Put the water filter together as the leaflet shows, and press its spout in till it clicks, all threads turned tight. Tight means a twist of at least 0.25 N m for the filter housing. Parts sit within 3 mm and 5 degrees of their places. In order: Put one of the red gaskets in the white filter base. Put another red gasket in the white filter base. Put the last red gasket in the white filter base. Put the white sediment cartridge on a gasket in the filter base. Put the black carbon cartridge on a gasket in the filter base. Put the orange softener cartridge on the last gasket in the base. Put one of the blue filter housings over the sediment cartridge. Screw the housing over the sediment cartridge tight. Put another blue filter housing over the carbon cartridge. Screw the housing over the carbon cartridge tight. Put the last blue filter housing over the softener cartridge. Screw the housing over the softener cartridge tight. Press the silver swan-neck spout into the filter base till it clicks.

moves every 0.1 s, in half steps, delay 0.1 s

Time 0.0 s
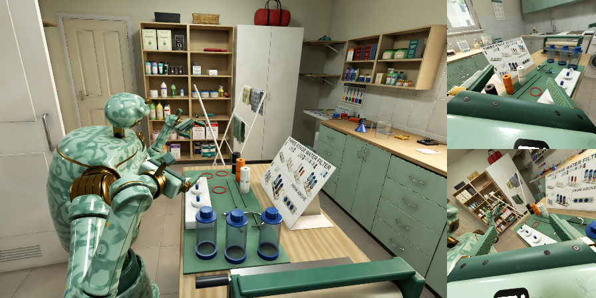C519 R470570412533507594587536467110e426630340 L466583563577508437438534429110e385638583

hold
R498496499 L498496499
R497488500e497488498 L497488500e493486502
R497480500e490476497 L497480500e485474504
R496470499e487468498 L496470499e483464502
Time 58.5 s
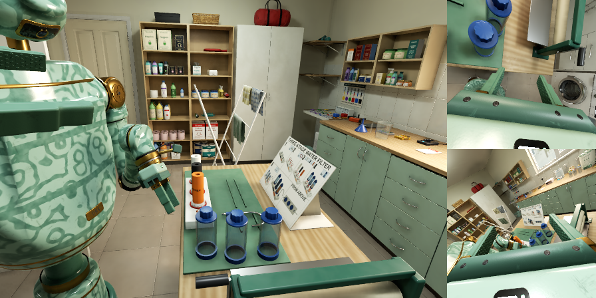C519 R459505314563507578571536440110e377555259 L468592390548582470503464407069e418599451

Le578468553
L502500501500500500500e580460550
Le583450547
L502500501e582444541
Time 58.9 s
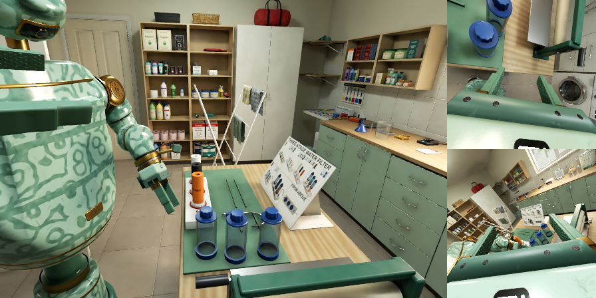C519 R458505314563507578571536440110e377555259 L468592390549582470503464407069e439590465

Le578438536
L504502508496494505500e572434537
L518502539489468522500e545442551
L534502568481444536500e513458562
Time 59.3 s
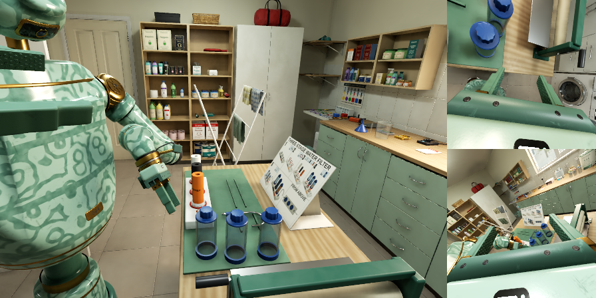C519 R458505314563507578571536440110e377555259 L468593392548583472509463407069e453577474

L550502577479432542500
L561504575483428540497
L568502573485428536500
L570502570489426534500
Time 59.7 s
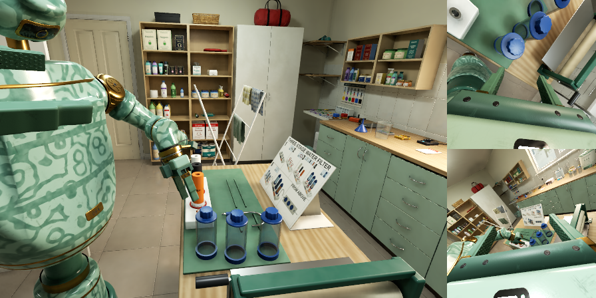C519 R458505314563507578571536440110e377555259 L478593406535591479557461428067e453571484

L571506555493424532500
L572512537494422531500e527476488
L572520507498422529500e538486459
L573526479501422526500e549486434
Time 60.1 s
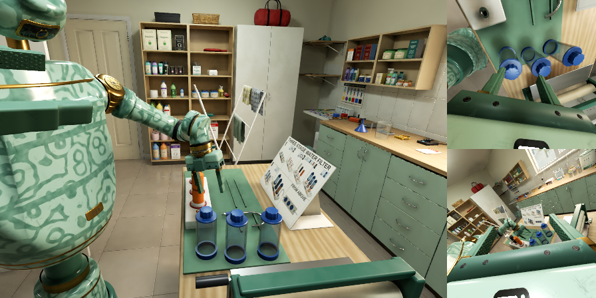C519 R458505314563507578571536440110e377555259 L494595418519597488594478475066e457563488

L568526463504428521500e550486420
L559524461508436516500e543488420
L545520466507450510500
L531514476505466506500
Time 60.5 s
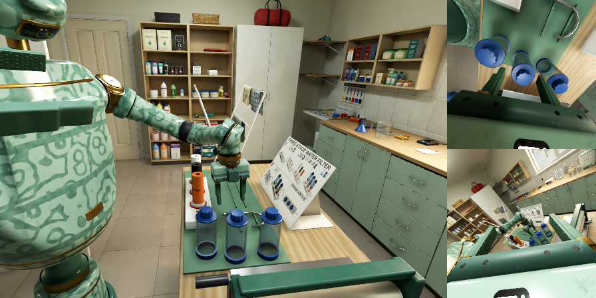C519 R459505314563507578571536440110e377555259 L509600412504600497596497528066e467560472

L515506486503482502500
L504502495
hold
hold
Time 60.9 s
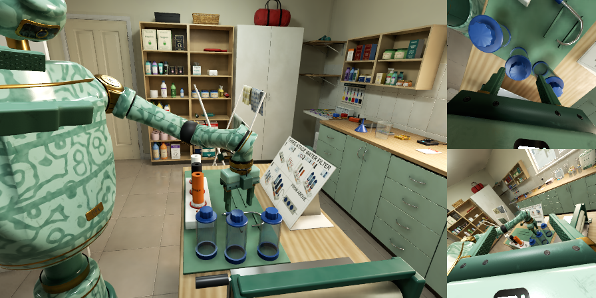C519 R458505314563507578571536440110e377555259 L513602408499600500590500544066e470559465

hold
L496514495
L493528490
L492534491498502499500
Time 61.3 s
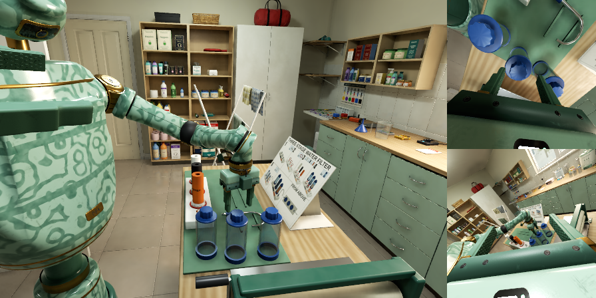C519 R458505314563507578571536440110e377555259 L513604408500600500590500544066e469560465

L495534496
L498522499
hold
L500500500
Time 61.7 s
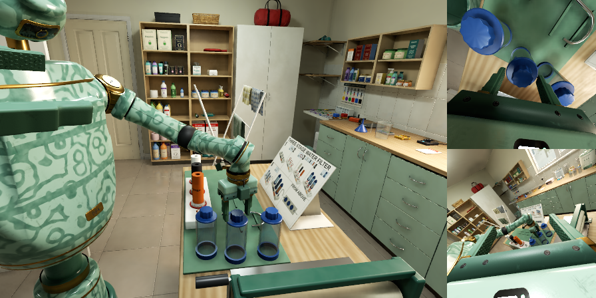C519 R458505314563507578571536440110e377555259 L512610406500600500590500543066e467564464

L500500500500500500464
hold
hold
hold
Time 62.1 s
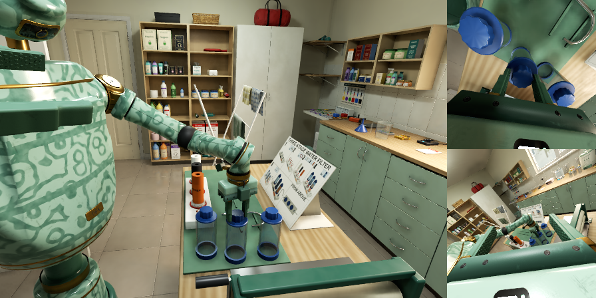C519 R458505314563507578571536440110e377555259 L512611406500600500590500543039e468564464

hold
hold
L498478503
L497458510500496500500
L496440532500488500500
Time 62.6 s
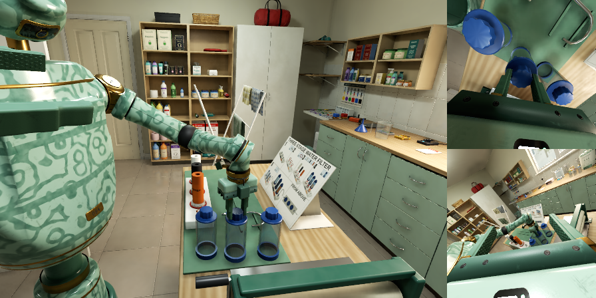C519 R458505314563507578571536440110e377555259 L512608407500600500590500543039e468563464

L491430556500480500500
L487428570500474500500
L487430578500470500500
L487432580500470500500
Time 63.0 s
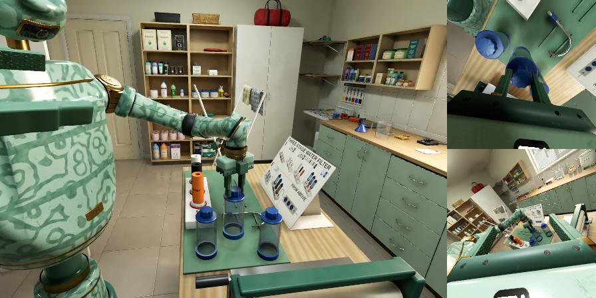C519 R458505314562507578571536440110e377555259 L509593419501600500582500557039e469554476

L485430581500470500500e480450570
L485430581500470500500
L486430582500470500500
L486430582502470501500
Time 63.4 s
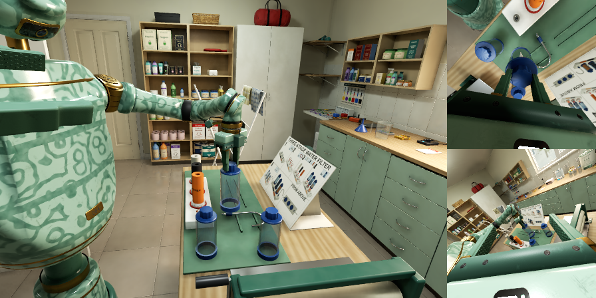C519 R458505314562507578571536440110e377555259 L506579436501600499568500574039e465543491

L487430580502472501500
L486432579500472500500
L485432581500470500500
L481436586500468500500
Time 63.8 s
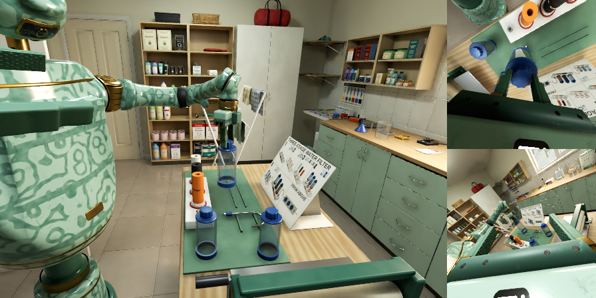C519 R458505314562507578571536440110e377555259 L503562455501600500548500588039e455528506

L477442588500468500500
L467458590500468500500
L458476593500468500500
L448494593500468500500
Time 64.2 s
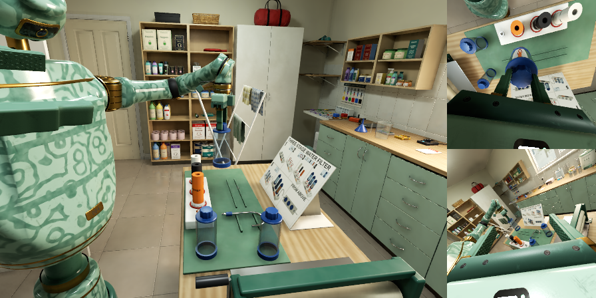C519 R458505314562507578571536440110e377555259 L498554472501600500529500596039e446523514

L443508593502470501500
L440514590500470503500
L441514589499470502500
L443514587500472500500
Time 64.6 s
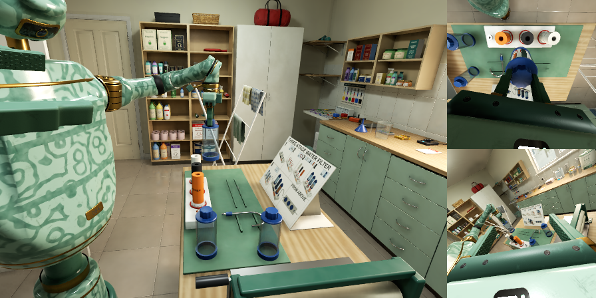C519 R458505314562507578571536440110e377555259 L486556492500600500506500600039e426520523

L441514586502472501500
L441514586502472501500
L442514584500472500500
L449512575500474500500
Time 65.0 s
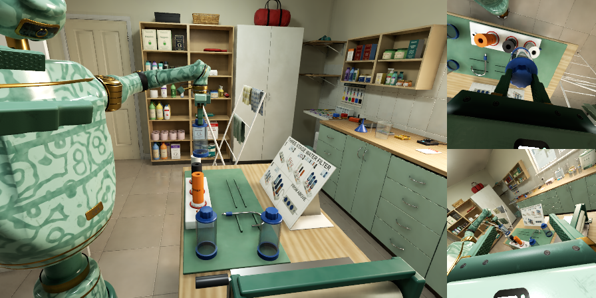C519 R458505314562507578571536440110e377555259 L474559511500600500485500599039e406517527

L459510562502480501500
L476504535502488501500
L493500510
hold
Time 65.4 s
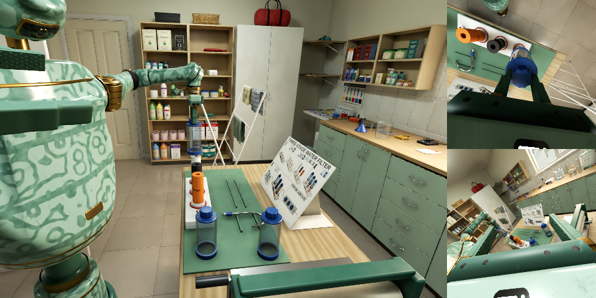C519 R458505314563507578571536440110e377555259 L467561521500600500473500596039e395515526

L500498500
hold
hold
hold
